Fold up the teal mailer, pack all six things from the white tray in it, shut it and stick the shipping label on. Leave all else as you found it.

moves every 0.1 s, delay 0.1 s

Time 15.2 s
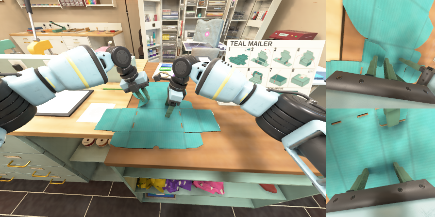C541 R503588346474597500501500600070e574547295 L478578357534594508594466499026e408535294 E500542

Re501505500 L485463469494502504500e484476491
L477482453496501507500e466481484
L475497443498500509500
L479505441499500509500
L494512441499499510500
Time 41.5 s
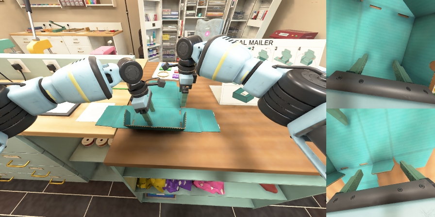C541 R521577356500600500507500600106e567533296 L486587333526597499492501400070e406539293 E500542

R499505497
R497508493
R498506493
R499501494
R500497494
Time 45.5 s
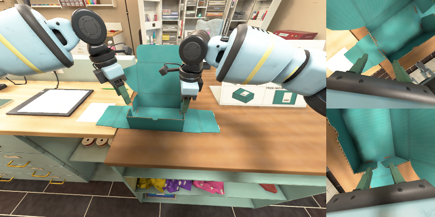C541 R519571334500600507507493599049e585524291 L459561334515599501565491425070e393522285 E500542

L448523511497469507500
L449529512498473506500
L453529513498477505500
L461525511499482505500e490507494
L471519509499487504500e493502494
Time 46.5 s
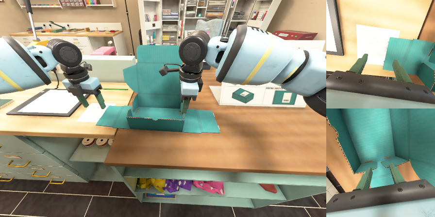C541 R519571334500600507507493599049e585525291 L424578341500600500599500484070e380528278 E500542

hold
L500504502500500500460
L499511505500501500460
L499517505500501500460
L499519503499500500460
L500518502500500500464
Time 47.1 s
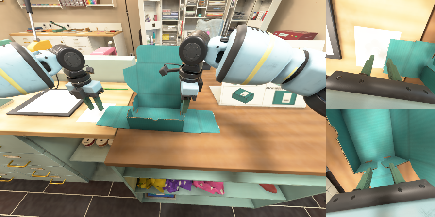C541 R519571334500600507507493599049e585525291 L424583342500600500599500483029e380530278 E500542

L500517502
L500514501
L500511501
L500508501
hold
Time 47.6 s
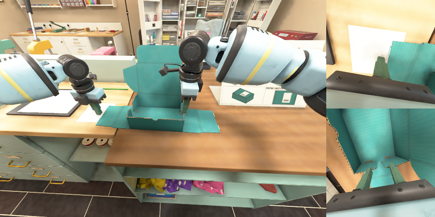C541 R519571334500600507507493599049e585525291 L424589342501600501599500483000e380533278 E500542

hold
L504503501
L508501501
L509501501
L507501501
L504500501
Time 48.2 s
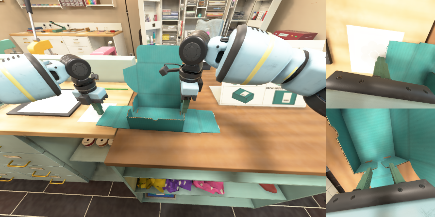C541 R519571334500600507507493599049e585525291 L426589342500600500599500483000e381533279 E500542

L502500501503500500500
L502498501514500498500e482497484
L502496501523499494500
L503494501520495483500
L505494501512492472500
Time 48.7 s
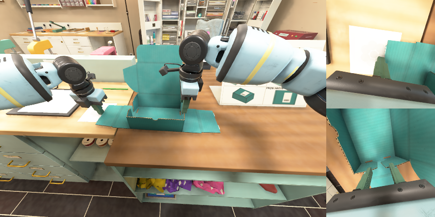C541 R519571334500600507507493599049e585524291 L427588342504598519599500484000e374533273 E500542

L506493500504493466500
L507492500499496465500
L507490501497499466500
L507489501498500469500e492513487
L508486501498501473500e494508489
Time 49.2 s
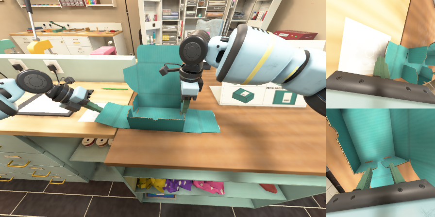C541 R519571334500600507507493599049e585524291 L429583342554579528584446493000e363542258 E500542

L509484501499500478500e497509494
L511485501500499486500e498505496
L513486500500499494500
L518486500500499497500
L522486500
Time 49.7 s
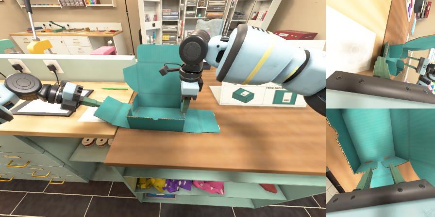C541 R519571334500600507507493599049e585524291 L434575341577558528562421495000e361545255 E500542

L525489500
L525492500501499501500
L517497500
L506500501
L501501502500500500500
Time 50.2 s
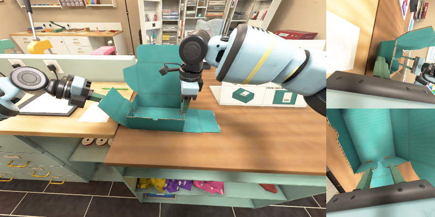C541 R519571334500600507507493600049e585524291 L445569340576557530561421495000e362543259 E500542

hold
L500502502500500500540
L496507502501498501540
L495510502503496502540
L507503501504495502532
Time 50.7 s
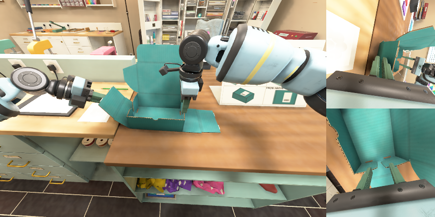C541 R519571334500600507507493600049e585524291 L445570340576557531562421495016e362543258 E500542

L523493500505494502500
L534489500505493501500e504488507
L538492500505493499500e506488510
L537498499505493500500
L535504498505494504500
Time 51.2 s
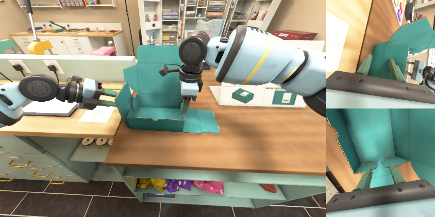C541 R519572334500600507507493599049e585525291 L456568340571555545563423495048e363540260 E500542

L529508499504497512500
L523510500503498520500
L517510501502499524500e525481528
L510509503502500526500e529476526
L506512504501500528500
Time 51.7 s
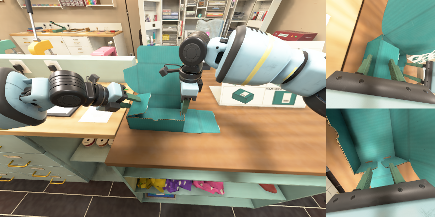C541 R519571334500600507507493599049e585525291 L470570339553566554580441493048e373534272 E500542

L505515505501500528500
R501514499495500500500 L504520506500500527500
R501514497492501500500 L503524507500500526500
L502526507500500521500
L500527506499500515500e523498513
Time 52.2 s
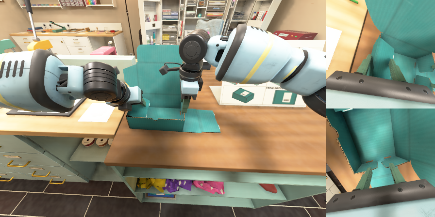C541 R519571334500600504508496600050e584525292 L472575340516580558599486492050e390523284 E500542

L499526505498500508500
hold
L497524504496500503500
hold
L498523504
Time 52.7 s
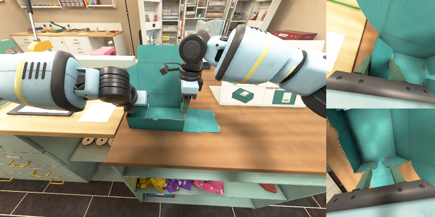C541 R519571334500600504508496600050e584525292 L473577341507580560600498491052e396521287 E500542

hold
hold
R500507498 L492520504496500503490
R500501498 L487517504
R500500499 L484515504
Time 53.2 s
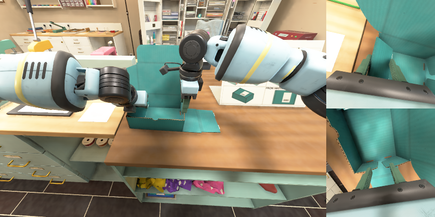C541 R519571333500600503508497600051e584525292 L472577341508580559600498491051e395521286 E500542

L483514504497499503490
L486514503497498503490
L489514502497498504490
L490515502497499504490
L491517502497499504490
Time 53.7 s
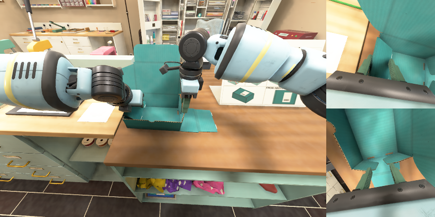C541 R519570332500600501508499600050e583525292 L469577342508580559599497491046e391521284 E500542

L491522501
L492528501
L492534501
L492539501
L492539501494498504490
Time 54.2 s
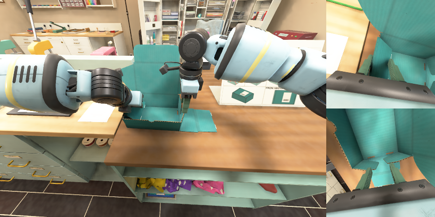C541 R519570333500600501508499600050e583525292 L468577342509579561599497490044e391523285 E500542

hold
L499503504499500500500
L500502504
hold
hold
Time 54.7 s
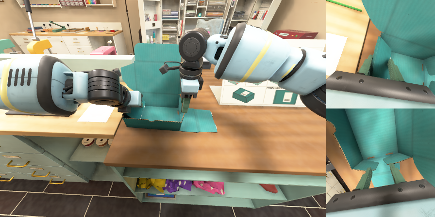C541 R519570332500600500508500600050e583524291 L469577342512578562599493489043e390524283 E500542

hold
hold
R499498501500501500540
R498496501500502500540
R496496501500502500540
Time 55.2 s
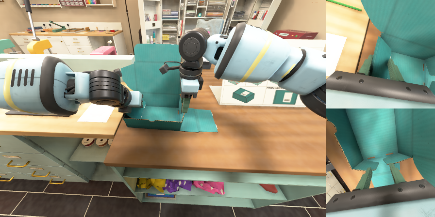C541 R519570332500600500509500600052e583524291 L469577342511578562599494490043e390524283 E500542

R496497501500501500533
R495499501
R495501501
R497505501
R500507500
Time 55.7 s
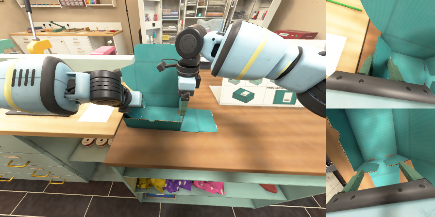C541 R516569333500600500510500599100e581524292 L469577342511578562599494490042e390524283 E500542

R501507500
R500505500 L498503500500500502490
R500506501
hold
hold
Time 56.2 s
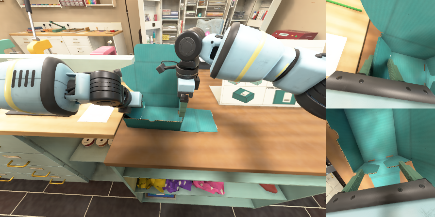C541 R516570333500600501510500599099e581525292 L469577342511577563599495490041e390524284 E500542

hold
hold
R500507501499500500460
R500509501499500500460 L499503500499499501490
R501511500500500500460
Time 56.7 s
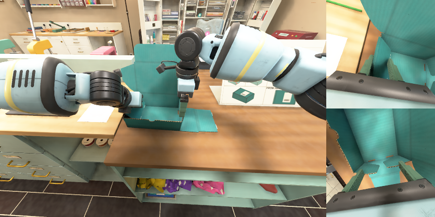C541 R516570333500600500510500599096e581525292 L469578342510577563599495490040e390524284 E500542

R501513500500500500473
R500513498498499500500 L499503501
R499514496 L499503502499499502490
R500515497
R500516497
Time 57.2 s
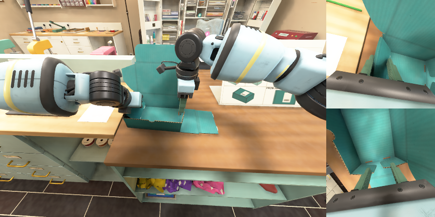C541 R516570334500600504511496599055e581525292 L469578342511577563599495489037e390524284 E500542

hold
hold
R501506497495499500540
R502497497495499500540
R502495498496500500535 L499503501499499501490
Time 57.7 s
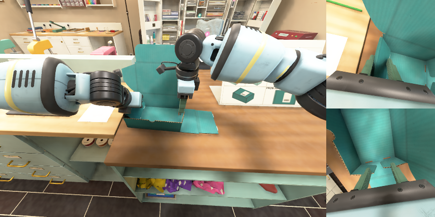C541 R516570333500600504510496599063e582525292 L469578342510577563599495490035e390524284 E500542

R501496496
R499499495
R500501497
R500504499
R500506500e500499500 L499503500499500501500
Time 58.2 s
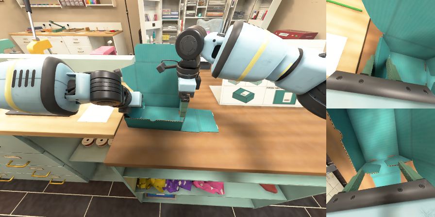C541 R516569331500600500510500599098e582525292 L469577342510577563599495490033e390524283 E500542

R500506500 L499503500499500501490
R500506500
hold
R501506500
hold
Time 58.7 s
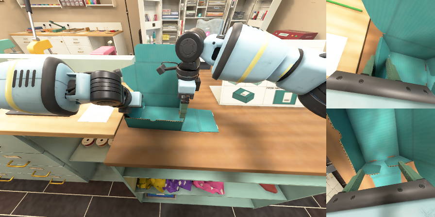C541 R516570332500600501510499599097e582524292 L469578342510577563599495490032e390524284 E500542

hold
hold
L500503500499500501490
hold
hold
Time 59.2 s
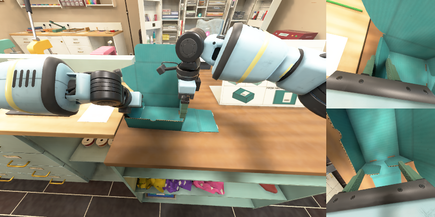C541 R517570331500600501510499599097e582524292 L469578342510577563599496490030e390524284 E500542

hold
R501508501 L503502499495500504518
R501509501 L505501499492499507500
R501510501 L505501500494499506500e515490506
R501511501 L503499501
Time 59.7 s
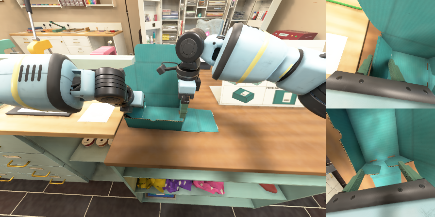C541 R516570332500600501510499599097e582524292 L470578342505581558600500490048e394522285 E500542

hold
hold
hold
R501512501498500500461
R502513502
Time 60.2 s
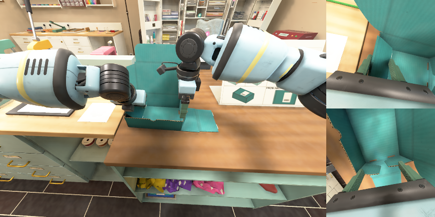C541 R517570332500600501510499599097e582524292 L470577342504582557600502491048e396520286 E500542

R502514503
R501513502
R502513503 L501501501
R501513504
hold
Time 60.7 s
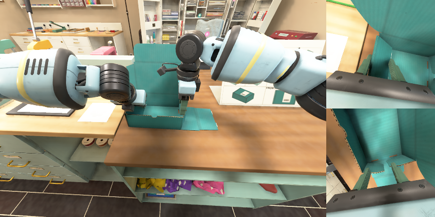C541 R517571332500600499510501600059e582525292 L470577342503582557600502491048e396521286 E500542

hold
R501513501498500500491
R501514499494500501500
R501514499493500501500
R501514499494500500500
R501514500496501500500
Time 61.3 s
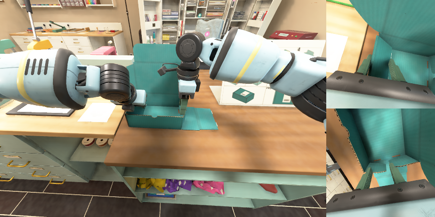C541 R517572331498600491509510599048e581527293 L470577342504582557600502491048e396520286 E500542

hold
R501513501500500500500
hold
L499502502500500500490
L495505504500500500490
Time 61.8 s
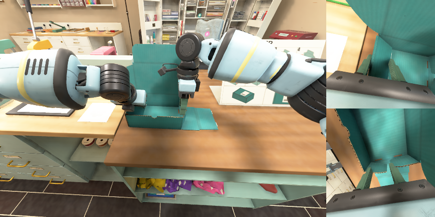C541 R517572330498599487510513599048e580527293 L470577342503582557600502491048e396520286 E500542

L490509507500499500490
L490510506500499500461
L490508504
L492505502
L495503502
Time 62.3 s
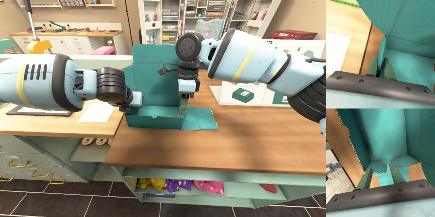C541 R517572330498599487510513599049e580527293 L466580343503582557600502492013e393523285 E500542

L496503502
hold
L497504502
hold
hold
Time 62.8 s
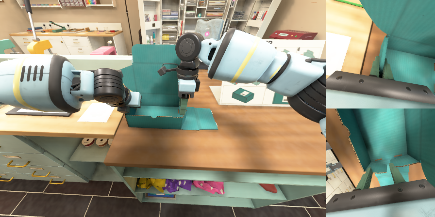C541 R517572330498599487510513599049e579527293 L465580343504582557600501491008e391523285 E500542

hold
R500513502
hold
R500511502 L497506502
R500505502 L496511502
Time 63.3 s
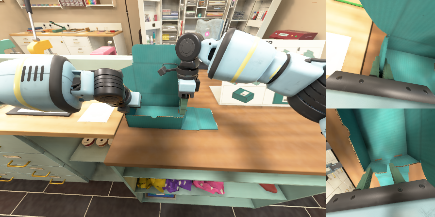C541 R517572330498599487510513599049e579527293 L465580343504582557600501491008e391523285 E500542

R500501502 L496518502
R500500502 L496524502
L496527502
L496528502498500502500
hold
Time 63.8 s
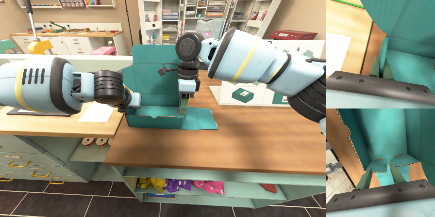C541 R517572330499599487510513599050e579527294 L465581344505580559600501491009e391525285 E500542

hold
hold
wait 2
R499501504
R498502505
R498502504
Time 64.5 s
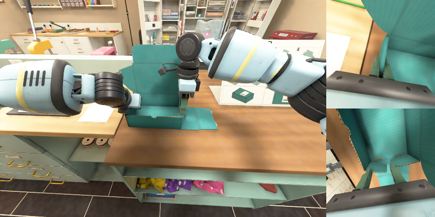C541 R517572330498599487510513599050e579527294 L465581344505580559600501491008e391525285 E500542

hold
hold
L496526502497499502515
L496528502497499502505
L497518504
